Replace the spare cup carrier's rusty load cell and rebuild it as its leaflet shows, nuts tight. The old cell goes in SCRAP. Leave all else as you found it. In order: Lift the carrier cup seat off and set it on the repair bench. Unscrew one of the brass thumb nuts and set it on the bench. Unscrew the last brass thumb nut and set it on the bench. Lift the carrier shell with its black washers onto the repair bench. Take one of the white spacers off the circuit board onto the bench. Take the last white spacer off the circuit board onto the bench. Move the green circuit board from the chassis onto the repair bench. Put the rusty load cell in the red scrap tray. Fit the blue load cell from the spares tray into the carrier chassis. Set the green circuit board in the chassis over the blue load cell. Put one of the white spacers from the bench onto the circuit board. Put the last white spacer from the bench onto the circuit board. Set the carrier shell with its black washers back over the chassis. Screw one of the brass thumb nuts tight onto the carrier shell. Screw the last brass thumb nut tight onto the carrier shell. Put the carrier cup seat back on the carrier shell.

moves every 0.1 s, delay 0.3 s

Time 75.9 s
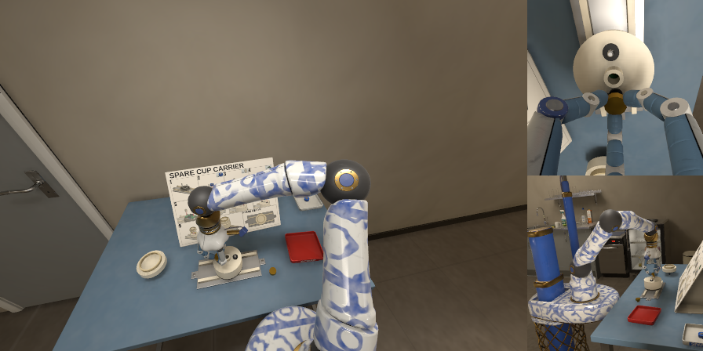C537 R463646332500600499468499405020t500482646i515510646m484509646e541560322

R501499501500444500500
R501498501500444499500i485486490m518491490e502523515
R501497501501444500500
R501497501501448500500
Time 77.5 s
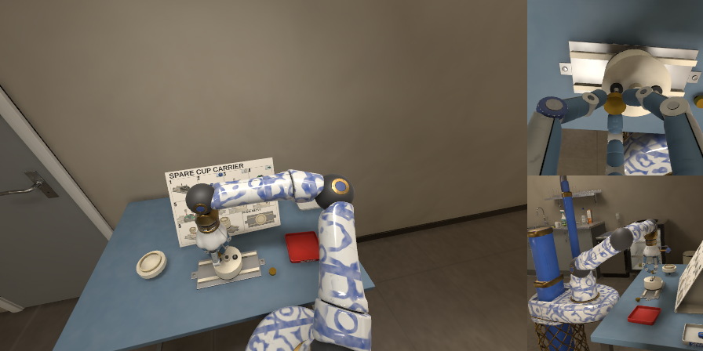C537 R462643331500600499595500470020t500481646i516508646m485509646e544580336

R482525465500544501500t500514493i483490490m515490491e472484489
R484526469500543501500e472486489
R487526475500539500500e473490491
R492526485499532500500
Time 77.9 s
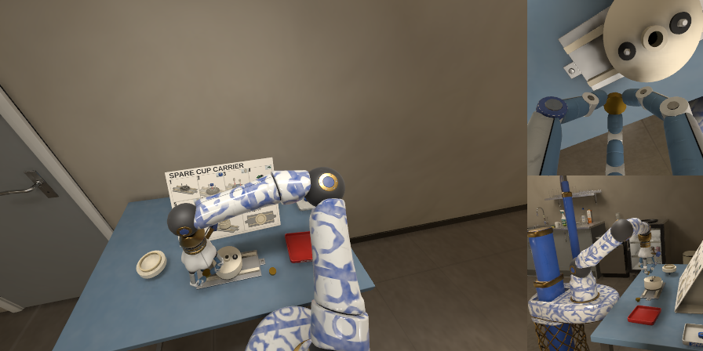C537 R455649318501600500563499422020t500482646i516508646m485509646e535572332

R497523493499524501500
R500517498500514501500
R500511500
R500506500
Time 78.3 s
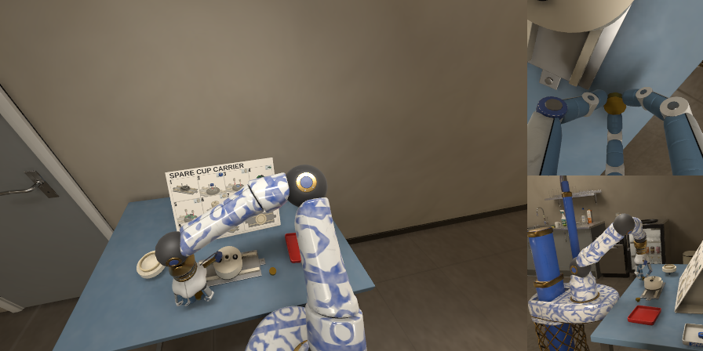C537 R450661308501600500513499401020t500482646i516508646m485508646e523567328

hold
hold
R500500500
hold
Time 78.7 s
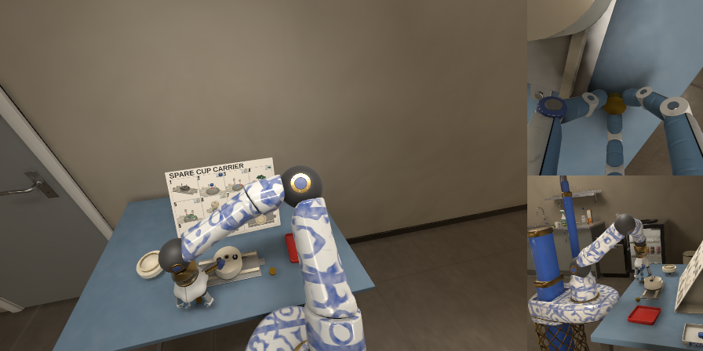C537 R450665308501600500505500400020t500482646i516508645m485508645e520568328

hold
hold
hold
hold
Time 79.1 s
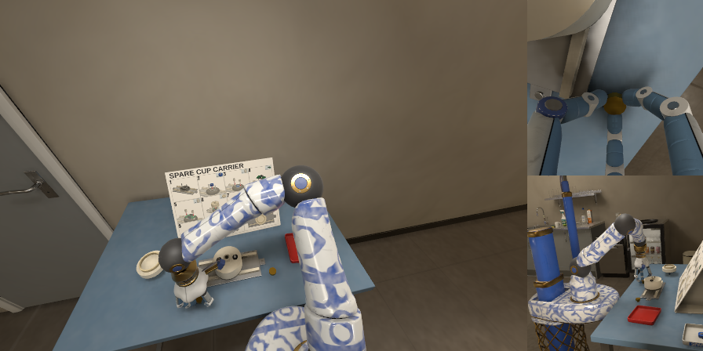C537 R450665308501600500505500400020t500482646i516508645m485508645e521568328

hold
hold
Rt500510496i488493494m510493495
Rt500503499i496498499m503498499
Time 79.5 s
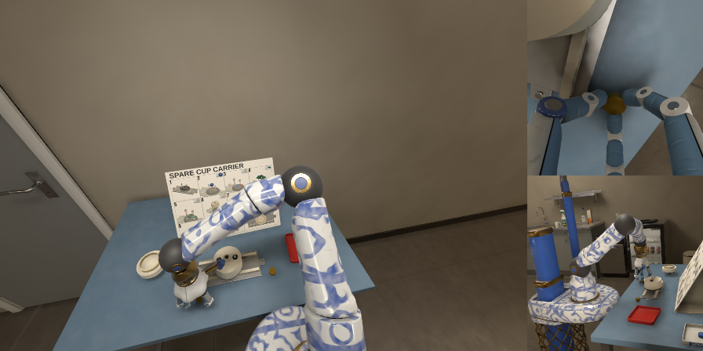C537 R450665308501600500505500400020t500482646i516508645m485508645e521568328

Rt500499500i501500500m499500500
Rt500499500i501501500m499501500
Rt500498500i501501500m499501500
Rt500498500i502501500m498501500
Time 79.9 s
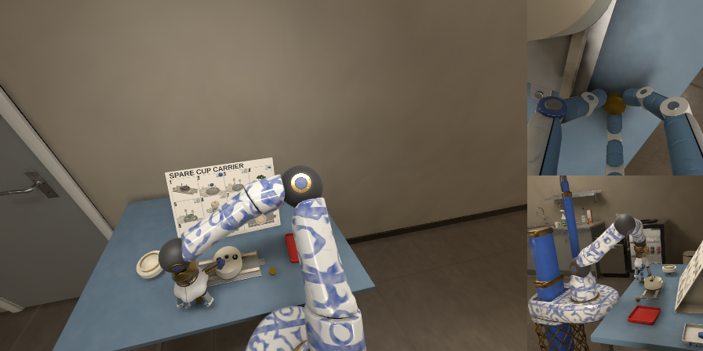C537 R450665308501600500505500400021t500481646i516509646m484509646e521568328

Rt500497500i503502500m497502500
hold
Rt500499500i501501500
R500493500t500494500i505503500m494504500
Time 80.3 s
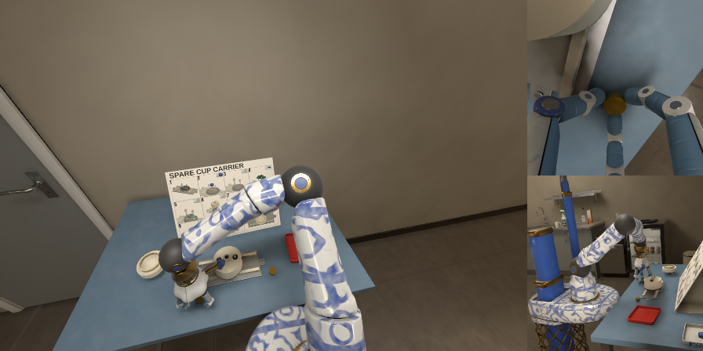C537 R450665308501600500505500400025t500479646i518510646m483510646e521568328

R500486500500502500500t500488500i510506500m489506500
R501481500500518500500t500484500i514509500m485509500
R501478500500539500500t500482500i516510500m484510500
R500477500500549500500t500482500i517510500m484510500
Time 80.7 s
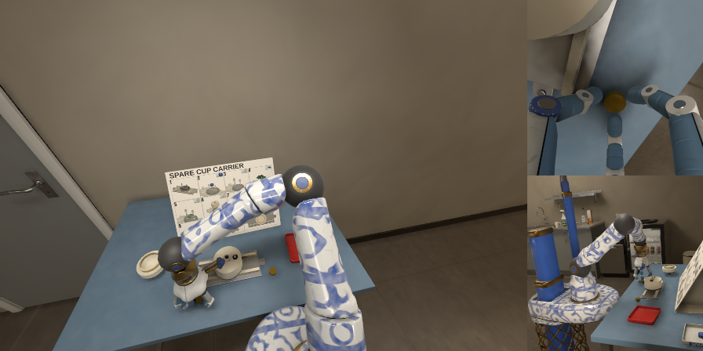C537 R450663308501600500505500400036t500474646i522512646m478513646e521567328

R500477500499551500500t500482500i517510500m484510500e503477475
R502477503499551500500t500485500i515508500m485508500e504479475
R504479506500552499500e505479473
R508485511500552499500i505503500
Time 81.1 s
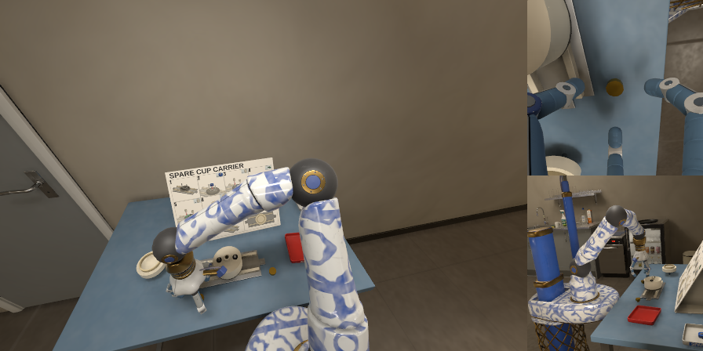C537 R450653308500600500448500415079t500452647i541523646m459524646e523558319

R511490515500551500500t500498500
R513494518500551500500
R514497518500551500500
R514499518500551500500e502491484
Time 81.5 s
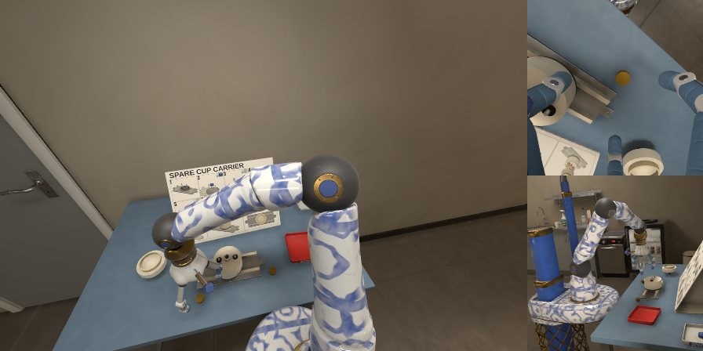C537 R453645312500600500402500478105t500440647i553530646m447530646e526548307

R515499518500550500500e501494488
R514500519500550500500
R514500519500551500500
R514499519500551500500
